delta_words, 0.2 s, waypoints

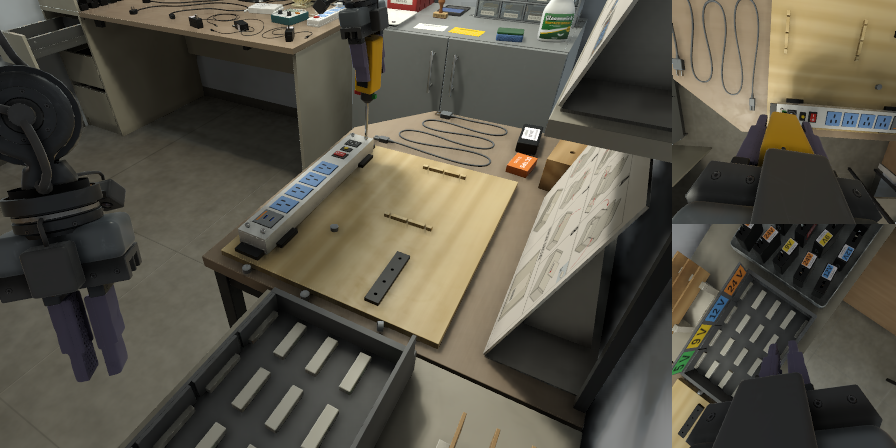R -217 333 232, 10 91 -41, -97 0 -25, 14. L 61 327 898, 15 98 -11, -59 0 -80, 46. Base. Camera 531, -2 63 78, 100 3 0

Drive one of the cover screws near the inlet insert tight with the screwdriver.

R left 1 L left 1 down 8 away 1 ccw 1 close 10 B500500500
